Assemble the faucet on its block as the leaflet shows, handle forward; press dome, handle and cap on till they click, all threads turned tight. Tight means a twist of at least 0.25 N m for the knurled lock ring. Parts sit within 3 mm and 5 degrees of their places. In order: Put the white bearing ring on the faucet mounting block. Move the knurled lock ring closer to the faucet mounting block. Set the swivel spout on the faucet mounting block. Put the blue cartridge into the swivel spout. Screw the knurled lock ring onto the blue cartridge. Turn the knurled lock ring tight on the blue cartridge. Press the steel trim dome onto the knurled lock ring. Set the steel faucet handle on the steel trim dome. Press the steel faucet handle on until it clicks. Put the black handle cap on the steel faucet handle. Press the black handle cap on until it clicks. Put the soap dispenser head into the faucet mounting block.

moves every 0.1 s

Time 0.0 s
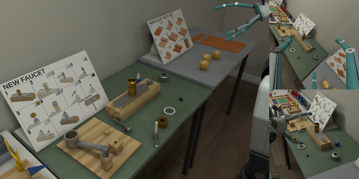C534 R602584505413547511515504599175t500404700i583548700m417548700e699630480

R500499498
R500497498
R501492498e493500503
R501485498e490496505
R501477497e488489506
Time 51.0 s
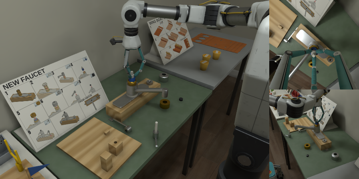C534 R496634482501600501546499589016t500484699i511507699m488507699e584566487

hold
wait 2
Rt500506498i492495497m508496497
Rt500502499i497498499m503499499
Rt500499500i501500500m499500500
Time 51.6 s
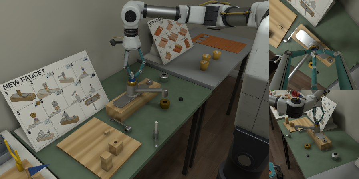C534 R496635482501600501546499589017t500484699i511507699m487507699e584566487

Rt500499500i501501500m499501500
Rt500498500i502501500m499501500
Rt500498500i502501500m498501500
Rt500495500i506503500m495503500
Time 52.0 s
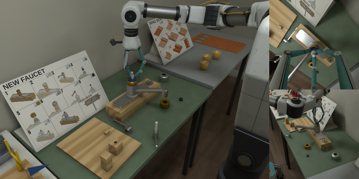C534 R496635482501600501546499589021t500482699i513508699m486508699e584566487

Ri506503500
hold
R501487498501500501500t500496501i505503501m495503501
R501465498502499502500t500491501i509505501m491505501
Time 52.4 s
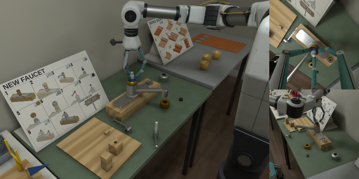C534 R496635482501600501546499589034t500476699i520512699m480511699e584566487

R509452499505498505500t500486500i513507500m487507500
R524453500510495508500t500487500i512506500m489507500
R540471502515494511500
R552494503518493513500m497502500
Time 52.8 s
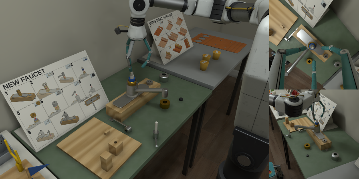C534 R501621483493599510543494590066t500460700i534519700m466520700e594560490

R557514502519492514500
R557528500520492514500
R555535497520492513500
R553540494520492512500
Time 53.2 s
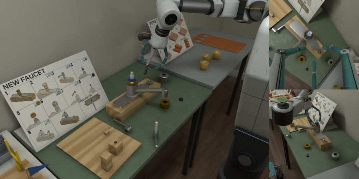C534 R518628486476592529538481591067t500460700i535520700m465520700e620560491

R552543491517492509500
R551547489512491505500
R548549483507491500500
R543550474504491498500
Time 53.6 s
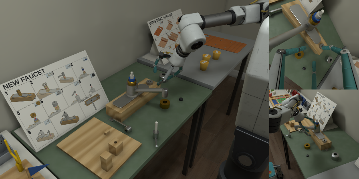C534 R533642484466585541531470590067t500460700i535520700m465520700e639560486

R533543469503493497500
R521530470502495497500
R510516477501497498500
R503507485
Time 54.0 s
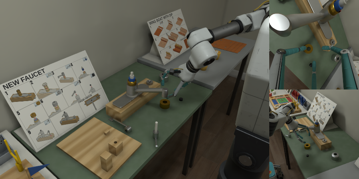C534 R541653477465585541525467591067t500460700i535520700m465520700e642563484

hold
hold
hold
hold
R496507503497499496500
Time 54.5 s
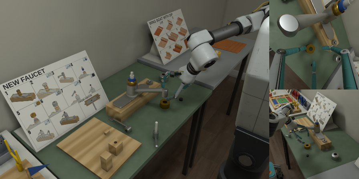C534 R542654474466585540524466591067t500460700i535520700m465520700e641564484

R492514508492499493500
R490518511487500489500
R490517511484500486500
R491514508481500485500
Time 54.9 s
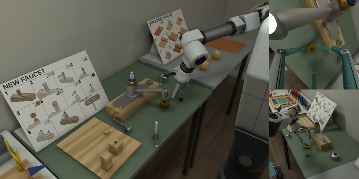C534 R540659476473591533521472594067t500460700i535520700m465520700e637566485

R492513507480500484500
R492513506480500484500
R493515506481500485500
R495520504484500488500
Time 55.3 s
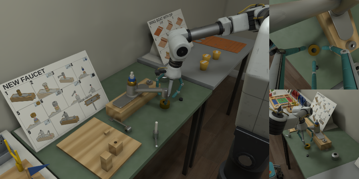C534 R539665478490599513517489598067t500460700i535520700m465520700e628568487

R497524502489500491500
R499522499494500495500
R499516498
R500509499
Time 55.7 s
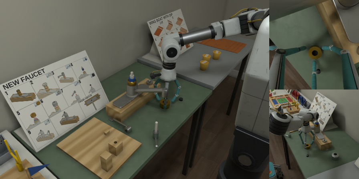C534 R538672478500600500517500599067t500460700i535520700m465520700e623572487

R500504498
hold
hold
R500499499500500500500
hold
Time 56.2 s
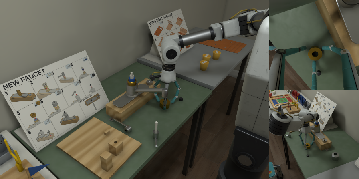C534 R538674478500600500517500599067t500460700i535520700m465520700e622573487

hold
hold
R500499500t500506500i495497500m505497500
R500500500t500511500i490495500m510494500
R500501501t500504499i494497499m506497499
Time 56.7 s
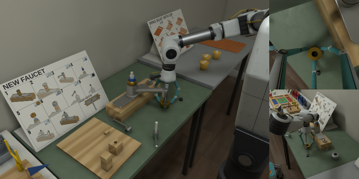C534 R538674478500600500517500599052t500468700i529516700m472516700e622573487

R499501501t500518495i477487493m522487493
Rt500531490i461477484m538478484
Rt500541484i449471474m550472475
Rt500540485i450471475
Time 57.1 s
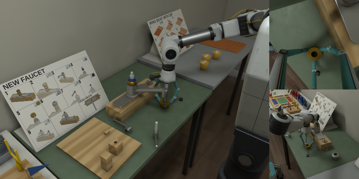C534 R538675479500600500517500599044t500472697i525516698m475514698e622573487

Rt500538486
Ri451469475
hold
R500497499
R500486499
R500472499500498500500
R497458499500492500500
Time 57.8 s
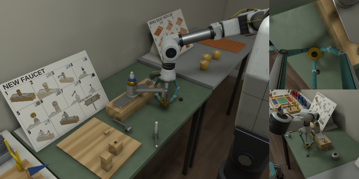C534 R538672479500600500517500599044t500472697i525516698m475514698e623572487

R494450499500484500500
R488447499500479500500
R483447500500476500500e491481507
R478449500500476500500e484483507
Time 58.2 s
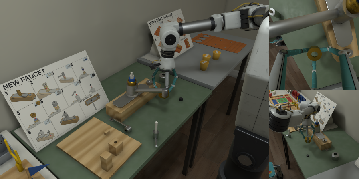C534 R535656479499600500497500600044t500472697i525516698m475514698e622567489

R474450500500475500500e480483507
R471453500500475499500e475487506
R468454501500475500500
R465456501500476500500
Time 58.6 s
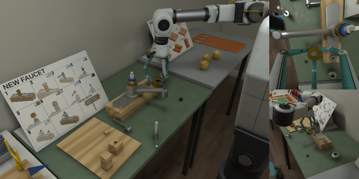C534 R527641480500600500470500596044t500472697i525516698m475514698e614562491

R463457501500476500500
R461459501501476500500i451469474m549473475
R460461501501475500500
R458464502501475500500
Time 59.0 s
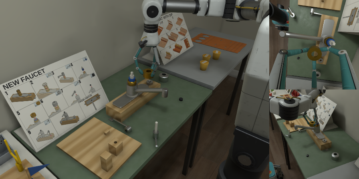C534 R514629480500600500446500584044t500472697i526515698m476515698e603558491

R457468502500475500500
R456478502500476500500
R459489501501478500500
R470499500501484500500
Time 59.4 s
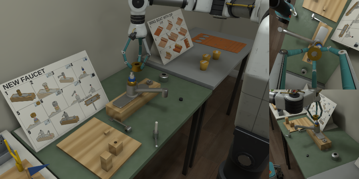C534 R502622481500600500428500569044t500472697i526515698m476515698e589555490

R483505499501490500500
R494505499
R499504499
R500501499
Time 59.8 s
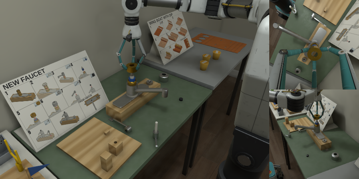C534 R496623482500600500420500560044t500472697i526515698m476515698e585556489

R500500499500500501500
hold
hold
hold
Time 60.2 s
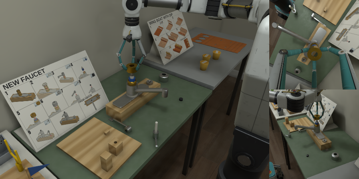C534 R496624482500600500420500560044t500472697i526515698m476515698e585556489

R500505497
R500513497500500501500
R501517497
R500517498
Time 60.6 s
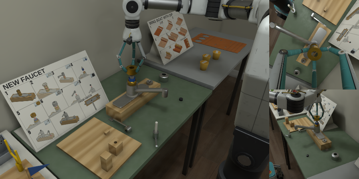C534 R496626481499600500420499560044t500472697i526515698m476515698e586558489

R501514498500500501500
R500512498
R500510498
R500510498
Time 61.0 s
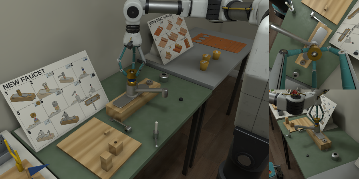C534 R496632481498600500420499560044t500472697i526515698m476515698e586560489

R500510498
R500511498
R500511498
R501510498
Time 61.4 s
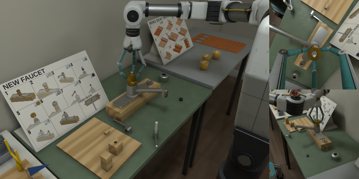C534 R496635481498600500420499560044t500472697i526515698m476515698e586561488

R500508499
R500505499
R500503499
hold
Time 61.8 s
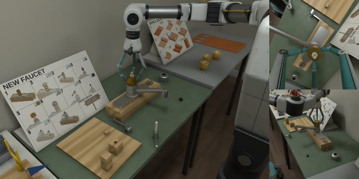C534 R496638481498600500420499560044t500472697i526515698m476515698e586562488

hold
R500500498500523500500t500534489i453471477m546475478
R500500498500545500500t500531491i457474480m542477482
R500501498500564500500t500528492i459476482m539479484
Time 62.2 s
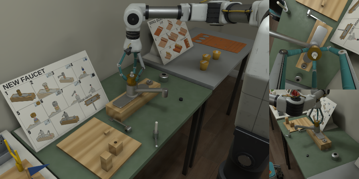C534 R496638481498600500432498574045t500472697i526515698m476515698e586563488

R500501498500572500500t500526493i462478484m536480486
R500501498500575500500t500525493i464479485m534481486
R500501498500576500500t500524494i465480486m533482488
R500501499500576500500t500523494m532482488
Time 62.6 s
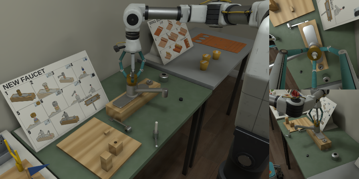C534 R496638481499600501494499600045t500472697i527515698m476515698e586565488

R500501499500576500500i466481487m531482488
R500501499500576500500
R500501499501577500500
R500501499501577500500t500523494m531483489
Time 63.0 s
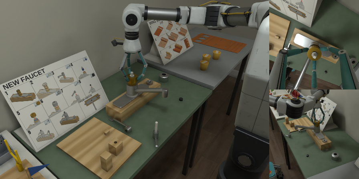C534 R496638481500600501576499565045t500471698i526515699m476515698e585567487

R501501499500577500500
R501501499500576500500
R501501499500576500500i466482487
R501501499500576499500m530483489
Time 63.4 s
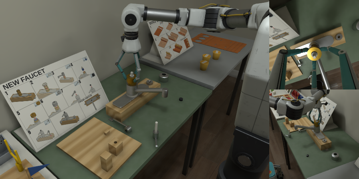C534 R496638481500600501599500489045t500471698i526515699m476515698e584569486

R501501499500577499500t500522494
R501501499500577499500
R502501499500577499500
R502501499500576499500
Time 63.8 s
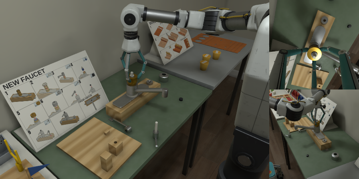C534 R496638481501600500567499426045t500471698i526515698m475514698e584572485

R502501499500576499500
R502501499500576500500t500523494i466481487m532483488
R502501498500576500500
R502501498500576500500
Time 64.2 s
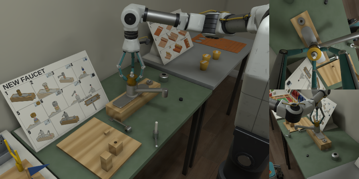C534 R496638481500600499481499402045t500471698i526515698m475514698e584575484

R502501498499577499500e501516493
R502501498499577499500
R502501498499573500500i467481487m531484489
R501501497500553500500
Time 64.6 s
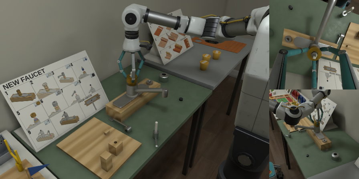C534 R496638481499600498415498447045t500471698i526515699m475515698e585580482

R501501497500531500500
hold
hold
hold
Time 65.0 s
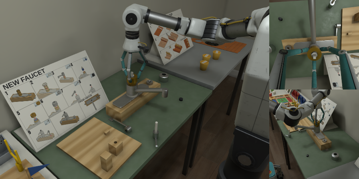C534 R496638481499600499404498470045t500471698i526515698m475515698e585581481

hold
Rt500516497i475486492m523487493
R501500498500497500500t500506499i491495498m508496498
R501500498500478499500t500499500i501500500m500501500
R501500498500457499500t500499500i501501500m499501500
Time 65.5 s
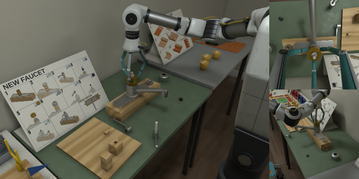C534 R496638481499600499406499466048t500470698i526516699m473515698e585581481

R500500498500439500500t500498500i502500500m500501500
R500500498500431500500t500498500i502500500m499501500
R500498498500428500500t500497500i503501500m499502500
R500498498500427500500t500498500i502501500
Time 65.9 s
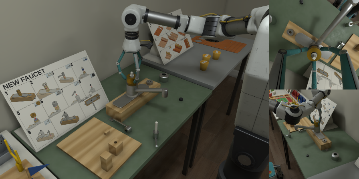C534 R496638481500600498449499414053t500467698i529517699m471517699e584577483

R500499498500427500500t500499500
R500499498500427500500t500499500i501501500m498501500
R500499498500427500500t500498501m498501501
R500498499500427500500i502501501
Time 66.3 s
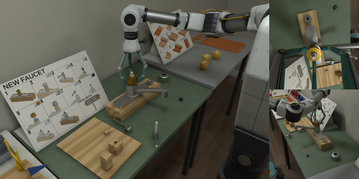C534 R496638481502600499526499403057t500465698i530518699m470518699e584574484

R501498499500427500500t500498501m499500501
R501498499500427500500m499500500
R501498498500426500500
R500499498500426500500
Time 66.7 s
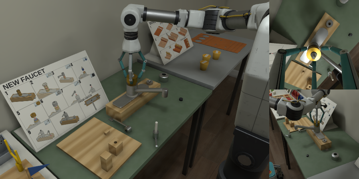C534 R496638481502600500587499451061t500463699i532518700m468518699e584570485

R500499498500427500500
R500499498500427500500
R501499498500427500500
R500498499500427501500
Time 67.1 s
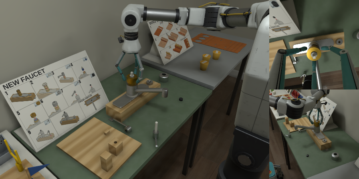C534 R496638481501600502596498528061t500463699i532518700m468519699e584567486

R500499499500427501500
R501499499500427500500
R500498498500426500500
R501498498500426500500
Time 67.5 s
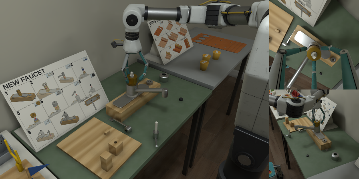C534 R496638481499600502547499588061t500463699i532518700m468519699e586565487

R500499499500427500500
R501499499500427500500
R500499499500427500500
R500498499500427500500
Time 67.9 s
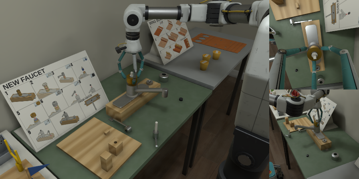C534 R496638481498600501479499598061t500463699i532518700m468519699e586563488

R500499499500427500500
R500499499500430500500
R500499499500449500500
R500498498500470500500
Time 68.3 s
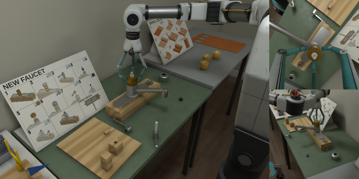C534 R496638481498600499413499549061t500463699i532518700m468519699e586561488

R500498498
hold
hold
hold
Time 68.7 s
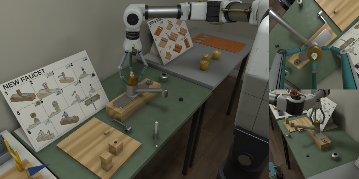C534 R496638481498600499408499539061t500463699i532518700m468519699e586561488

R501500499t500502500i497499500m502499500
Rt500505500i495497500m504497500
R501500499500504500500
R500499498500511500500t500504500i496498500m504497500
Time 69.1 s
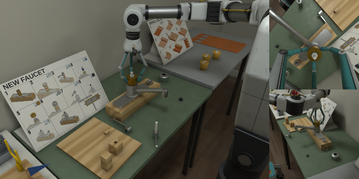C534 R496639481498600499408499540052t500468699i528516700m471516699e586561488

R500499498500529500500t500509498i488493497m512493497
R500499498500548500500t500521494i472484490m527485491
R500499498500562500500t500522493i469483489m529482489
R500499498500569500500t500519495i473486491m525484491
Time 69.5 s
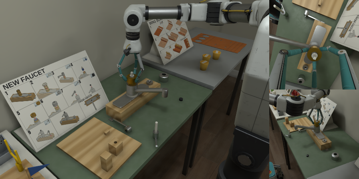C534 R496639481498600499432499574046t500472698i526514699m475516699e586562488

R500498498501571500500t500516496i475488492m522485493
R500498499500572500500t500515496i476489492m521485493
R500498499500572500500i477489493m520486493
R501499499500573500500t500514496i477490493e499511497
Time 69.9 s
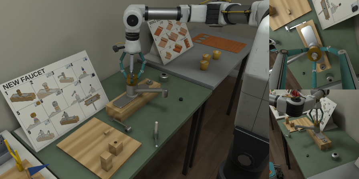C534 R496639481498600501503499600046t500471698i526514699m474516699e586564488

R501498499500573500500t500515496m520486493
R501499499500573500500t500517496i475489492m522485493
R501498499500572500500t500519495i472487491m524484492
R501498498500572500500t500520495m525484491
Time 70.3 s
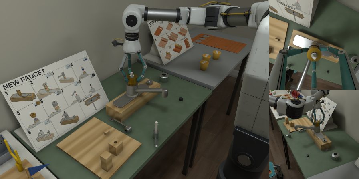C534 R496639481500600502580499561046t500471698i525514699m474515699e586567487

R501499498500572499500i473488491
R501498498500573499500t500519495
R501498498500573499500
R501498498500573500500i474489492m524485492
